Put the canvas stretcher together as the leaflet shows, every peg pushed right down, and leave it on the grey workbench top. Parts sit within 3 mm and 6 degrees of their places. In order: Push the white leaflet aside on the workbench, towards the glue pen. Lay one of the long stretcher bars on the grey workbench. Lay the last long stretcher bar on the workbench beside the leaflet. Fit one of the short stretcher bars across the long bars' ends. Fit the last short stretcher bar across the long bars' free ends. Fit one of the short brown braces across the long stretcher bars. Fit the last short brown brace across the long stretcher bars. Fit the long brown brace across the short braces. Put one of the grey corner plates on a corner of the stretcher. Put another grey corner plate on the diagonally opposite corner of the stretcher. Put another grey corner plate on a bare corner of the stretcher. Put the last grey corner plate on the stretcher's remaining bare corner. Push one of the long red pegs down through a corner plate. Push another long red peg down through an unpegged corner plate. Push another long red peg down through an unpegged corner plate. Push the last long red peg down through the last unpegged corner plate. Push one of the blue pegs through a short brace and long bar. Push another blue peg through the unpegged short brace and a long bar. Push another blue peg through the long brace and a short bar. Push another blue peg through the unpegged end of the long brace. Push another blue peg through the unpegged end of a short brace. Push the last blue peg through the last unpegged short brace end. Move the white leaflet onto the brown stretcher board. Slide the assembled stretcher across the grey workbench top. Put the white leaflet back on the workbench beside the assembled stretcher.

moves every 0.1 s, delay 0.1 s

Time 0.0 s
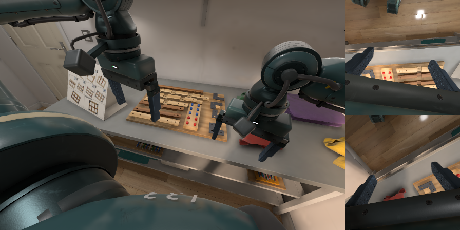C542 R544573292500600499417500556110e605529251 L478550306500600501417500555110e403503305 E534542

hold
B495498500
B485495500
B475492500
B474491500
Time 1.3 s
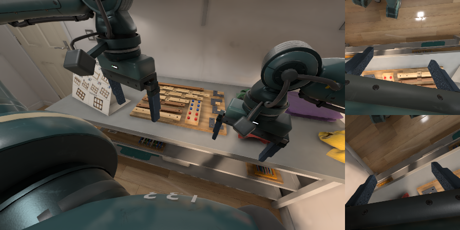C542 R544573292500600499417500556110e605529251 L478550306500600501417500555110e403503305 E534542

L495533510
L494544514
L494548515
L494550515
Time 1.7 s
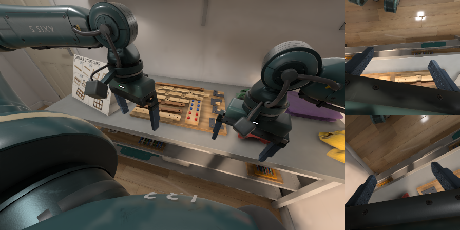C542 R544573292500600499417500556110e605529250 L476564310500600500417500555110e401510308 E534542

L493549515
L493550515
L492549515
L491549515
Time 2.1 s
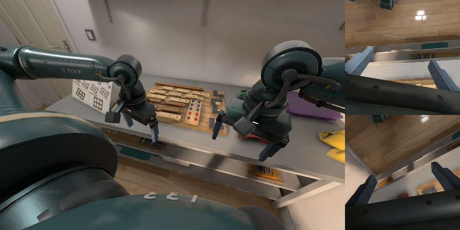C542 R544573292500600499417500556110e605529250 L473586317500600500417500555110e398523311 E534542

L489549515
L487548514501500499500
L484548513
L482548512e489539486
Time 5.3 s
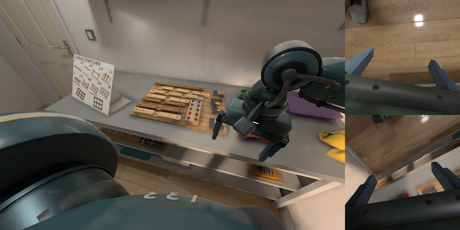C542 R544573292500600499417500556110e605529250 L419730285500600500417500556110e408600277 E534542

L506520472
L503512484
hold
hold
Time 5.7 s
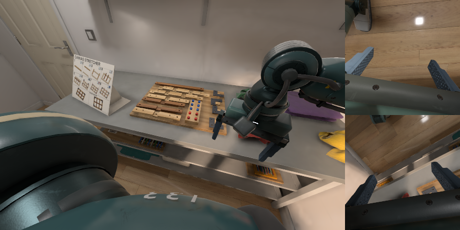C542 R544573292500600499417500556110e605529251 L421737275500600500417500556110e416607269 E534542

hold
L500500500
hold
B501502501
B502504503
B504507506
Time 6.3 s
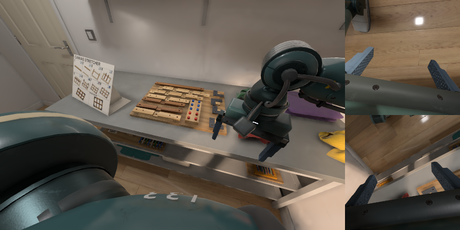C542 R544573292500600499417500556110e605529251 L421737275500600500417500556110e416608269 E534542

B505510508
B506512509
B507514510
B508517512
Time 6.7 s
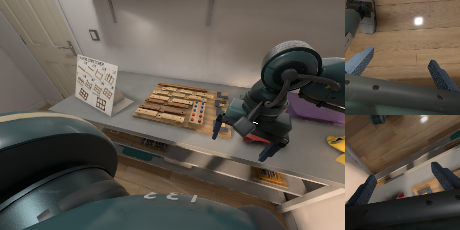C542 R544573292500600499417500556110e605529250 L421737275500600500417500556110e416608269 E534542

B509519515
B511521517
B512523518
B512525519
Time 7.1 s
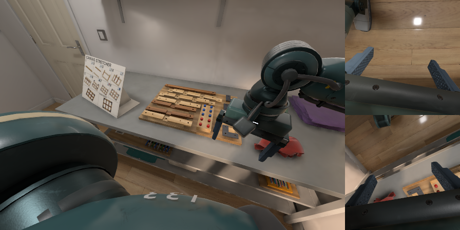C542 R544573292500600499417500556110e605529251 L421737275500600500417500556110e416608269 E534542

B513528521
B514530522
B515531523
B516532525
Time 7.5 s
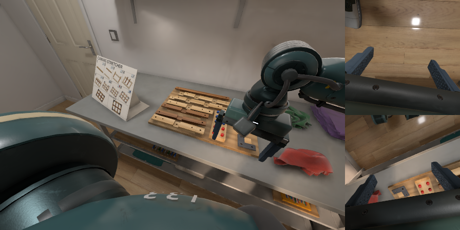C542 R544573292500600499417500556110e605529250 L421737275500600500417500556110e416608269 E534542

B517534526
B517535527
B518537528
B518538528
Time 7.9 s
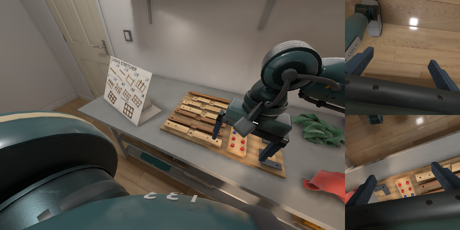C542 R544573292500600499417500556110e605529251 L421737275500600500417500556110e416607269 E534542

B518539529
B519540530
B519540531
B519541531
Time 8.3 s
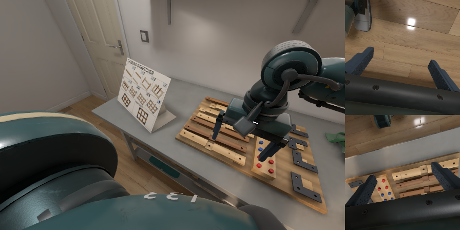C542 R544573292500600499417500556110e605529250 L421737275500600500417500556110e417607269 E534542

B519540531
L500500500500499500500 B520541531
B520541531
B519541531
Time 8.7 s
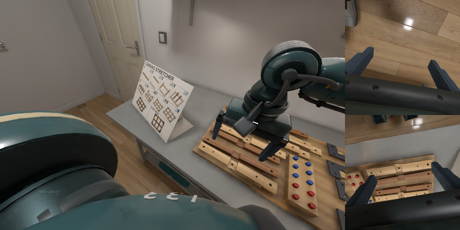C542 R544573292500600499417500556110e605529251 L421737275500600500417500555110e416608269 E534542

B519540531
B519540530
B519539530
B519539529
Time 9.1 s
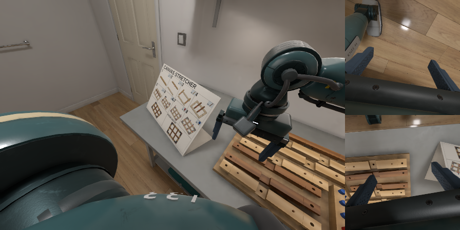C542 R544573292500600499417500556110e605529250 L421737275500600500417500555110e417608269 E534542

B518538529
B517537528
B517535526
B516533525
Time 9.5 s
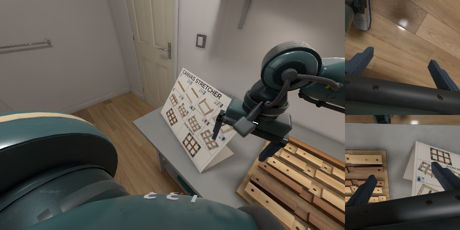C542 R544573292500600499417500556110e605529250 L421737275500600500417500555110e416607269 E534542

B515531524
B515530523
B514529522
B513527520
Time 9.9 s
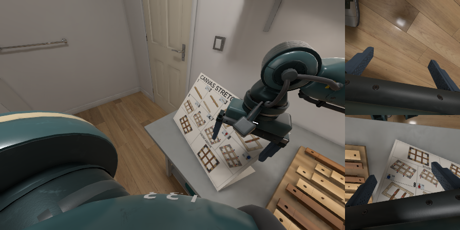C542 R544573292500600499417500556110e605529251 L421737275500600500417500555110e416608269 E534542

B512525519
B511522517
B510520516
B509518514
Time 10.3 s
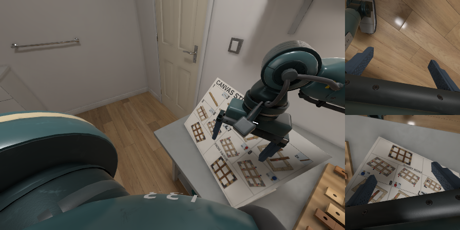C542 R544573292500600499417500556110e605529250 L421737275500600500417500555110e417608269 E534542

B508516512
B507513510
B506511508
B504509506
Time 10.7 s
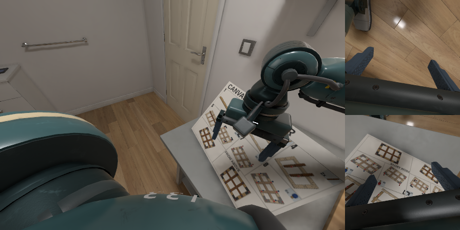C542 R544573292500600499417500556110e605529250 L421737275500600500417500555110e417607269 E534542

B503506505
B502503503
hold
hold
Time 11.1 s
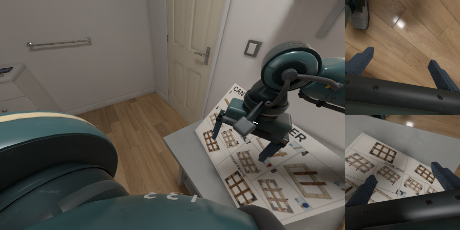C542 R544573292500600499417500556110e605529250 L421737275500600500417500555110e417608269 E534542

hold
E495500
E475499
E444497
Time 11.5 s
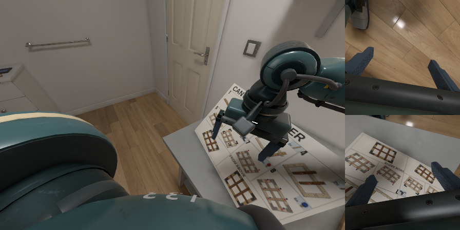C542 R543573293500600499417500555110e605529252 L420737274500600500416500554110e416608268 E533542

E410495
E382494
E366494
E366494
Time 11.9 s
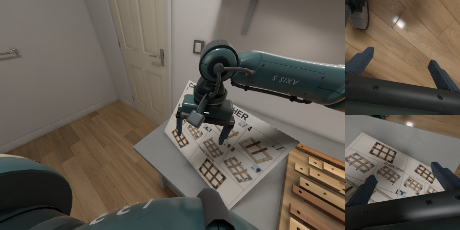C541 R515574304500600499402500520110e587530289 L408738241500600500402500519110e406608234 E511541

E381494
E411496
E447497
hold
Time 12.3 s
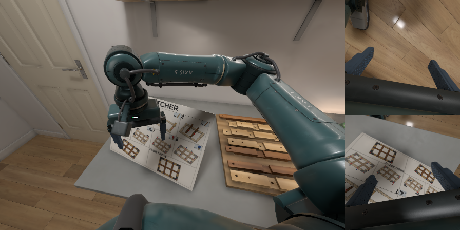C539 R476574301500600499404500472110e547530322 L411738196500600500404500471110e413609188 E483539

hold
hold
hold
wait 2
R498511500500506500490
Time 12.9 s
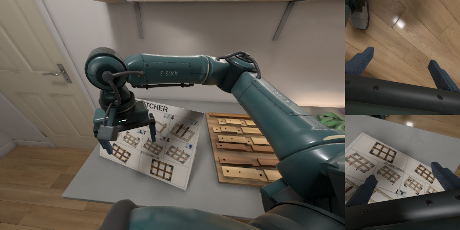C539 R471574300500600499406500467110e541530325 L413739191500600500406500465110e415609184 E480539

R496522500500513500500
R494532501500516500500
R492538501500516500500
R492541501500515500500
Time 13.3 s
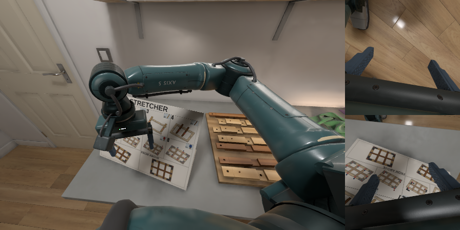C539 R470582300501600499402500482100e540534325 L413739191500600500406500465110e415609184 E480539

R492541501500515501500
R492540501501516501500
R492540501501516501500
R492541500500515500500
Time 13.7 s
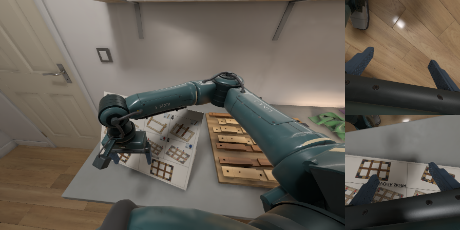C539 R467600300500600500400500505100e537543325 L413739191500600500406500465110e415609184 E480539

R494540500500515500500
R495538501500516500500
R495534501500514501500
R497531498500508500500
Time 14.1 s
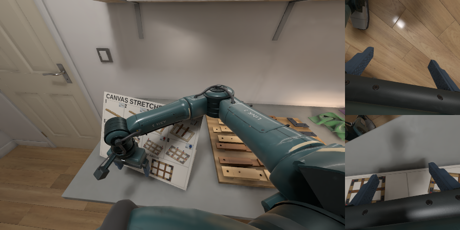C539 R464617301500600500404500528100e534552324 L413739191500600500406500465110e415609184 E480539

R500528497499503499500
R499497502500499500500 L500500500
hold
hold
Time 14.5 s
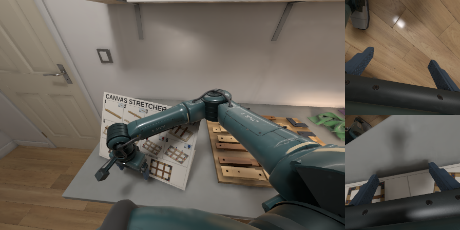C539 R463620303499600502406499534100e534554324 L413739192500600500406500465110e415609185 E480539

hold
L500499500
R500501501500500500500e498496500
Re499492501
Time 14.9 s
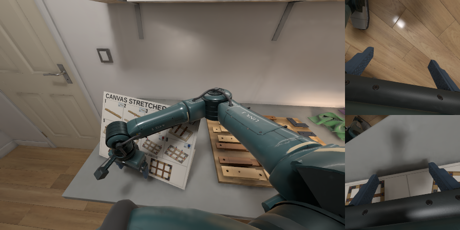C539 R462619303499600502406499533100e534554324 L413739191500600500406500465110e415609184 E480539

Re498490501
R500500500
hold
hold
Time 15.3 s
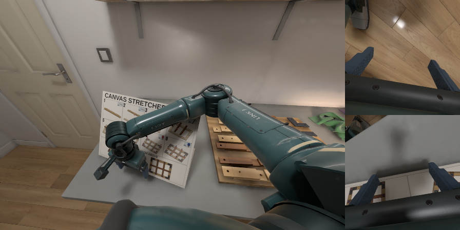C539 R462619303499600502406499533100e533550324 L413738191500600500406500465110e414608183 E480539

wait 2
Re497492500
Re494482500
Re493473500
Re492469498
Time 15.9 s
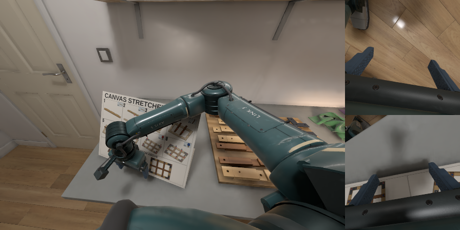C539 R462619303499600502406499533100e532547324 L413738191500600500406500465110e415608183 E480539

Re490469496
Re492477496
hold
hold
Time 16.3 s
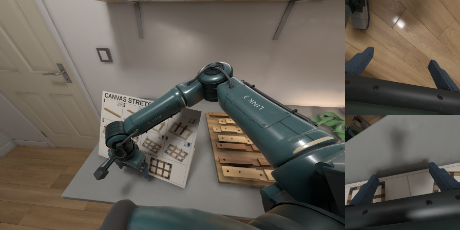C539 R462619303499600502406499534100e529534322 L413738191500600500406500465110e414608183 E480539

R500502499
R498508499499501499500
R497515498498502499500
R498517499
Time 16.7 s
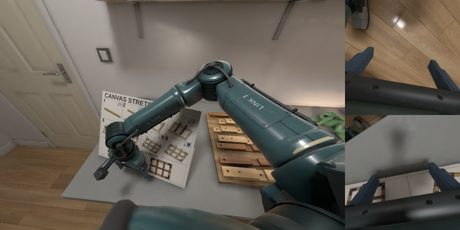C539 R462621302500600502406499534100e528535322 L413738191500600500406500465110e414608183 E480539

R499515501499500500500
R502509506
R504503512
R505500513
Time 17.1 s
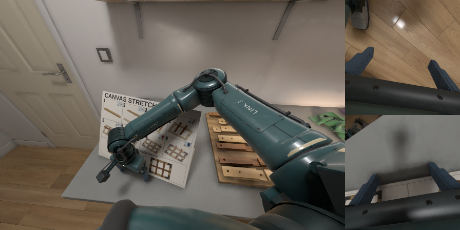C539 R462627303500600500406500535100e527539322 L413738191500600500406500465110e414608183 E480539

R504500510
R505500510500499500500
R506500511500498500500
R508500514500497500500
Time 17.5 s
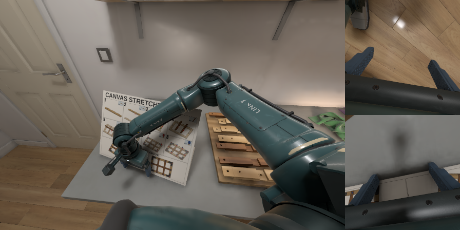C539 R464626308500600499406500534100e530539323 L413738191500600500406500465110e415608183 E480539

R510500518501496500500
R512501524501495500500
R513501528500494500500
R514500530500494500500
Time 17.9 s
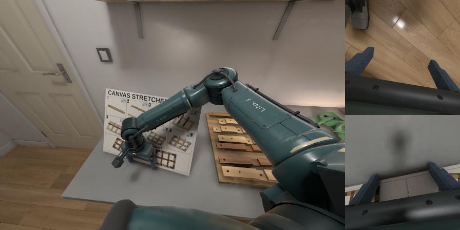C539 R468626315500600500404500529100e535539324 L413738191500600500406500465110e414608183 E480539

R513500531500494499500
R512500533500495499500
R511501534500495500500
R510500533500496500500
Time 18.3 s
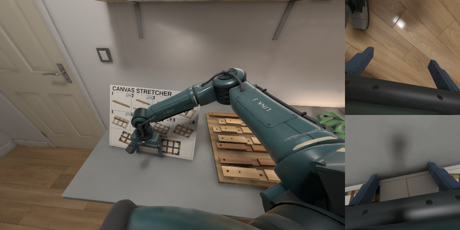C539 R474627329500600500402500520100e542540326 L413738191500600500406500465110e414608183 E480539

R509500533500496500500
R508500533500496500500
R508501534501497500500
R507501534501498500500
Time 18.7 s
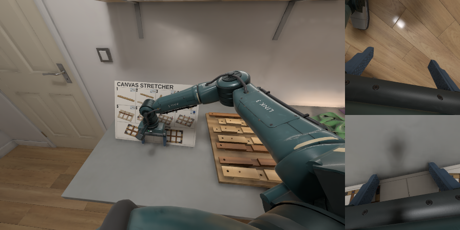C539 R478626343500600499401500514100e545542326 L413738191500600500406500465110e414608183 E480539

R505500533500498500500
R504500532500498500500
R504500531
R504500528501499500500
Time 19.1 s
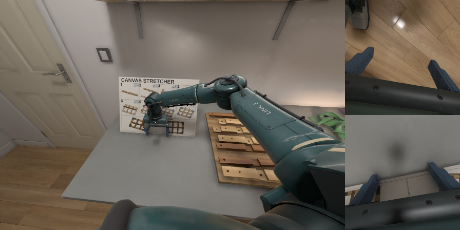C539 R480627357500600499401500510100e543545326 L413738191500600500406500465110e414608183 E480539

R503501523
R502501518
R500500514
R500500508
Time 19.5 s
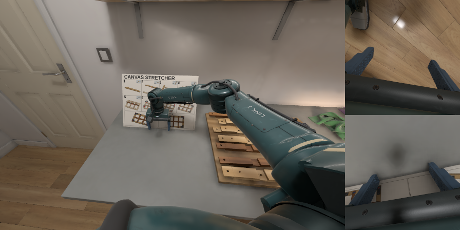C539 R482627367500600500400500509100e539548325 L413738191500600500406500465110e414608183 E480539

R500499501
R500492493
R499484487
R499480483e511480503
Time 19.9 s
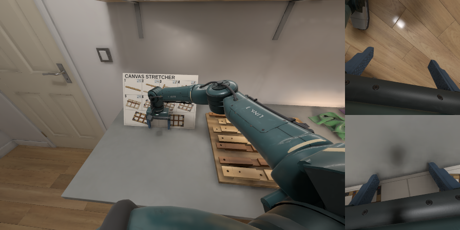C539 R482625368500600500400500509100e539547325 L413738191500600500406500465110e414608183 E480539

R499481483
R499488490
R500496496
hold
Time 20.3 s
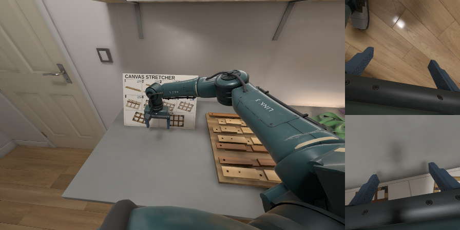C539 R481618362500600500400500509100e543541326 L413738191500600500406500465110e415609184 E480539

hold
R502488500500500500460
R507478500500501500460
R524480500500508500460
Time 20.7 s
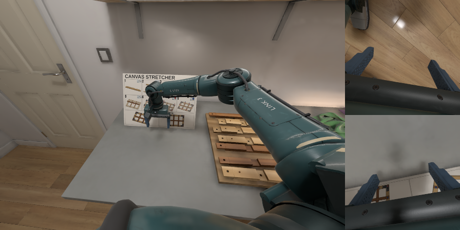C539 R482615362500600500400500509095e544540326 L413738191500600500406500465110e415609183 E480539

R542491499499515500462
R551497500499518500500
R552499500500519500500
R551499500500519500500
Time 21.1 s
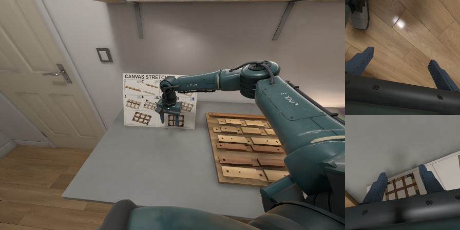C539 R500611362500600500405500531059e559535325 L413738191500600500406500465110e415609183 E480539

R551499499500519500500e543493489
R552499499500519499500
R551499499499519499500
R552499500499519500500
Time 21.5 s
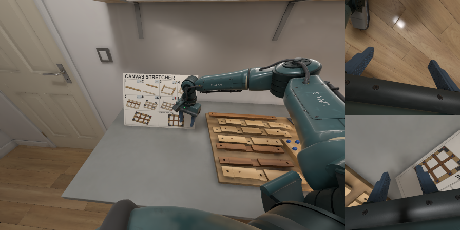C539 R522610361500600500417500556053e578532321 L413738191500600500406500465110e415609183 E480539

R553499500500519500500
R552499499500518500500
R551499499500518500500
R551499500500519500500e529501478
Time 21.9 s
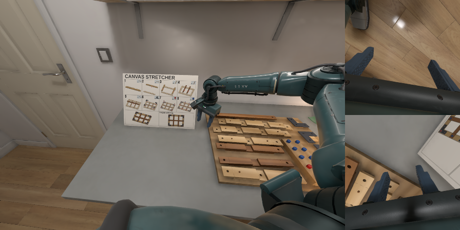C539 R544610361500600500436500577053e595533312 L413738191500600500406500465110e415609183 E480539

R552499499500519499500
R552499499500519499500
R552499499499519500500
R552499500500519500500
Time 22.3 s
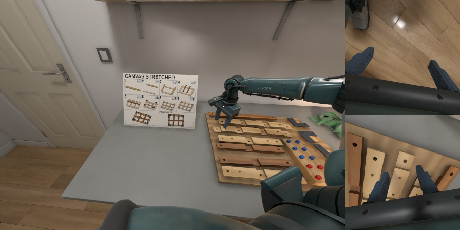C539 R567609360500600500461500592053e607534302 L413738191500600500406500465110e414608183 E480539

R552499500500519500500
R552499499500519499500
R551499499500519499500
R549499499500519500500
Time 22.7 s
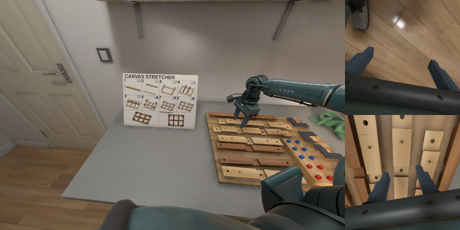C539 R589609360500600500488500599053e615538293 L413738191500600500406500465110e414608183 E480539

R544500500500517500500
R535500500500511500500
R524500499
R513499500
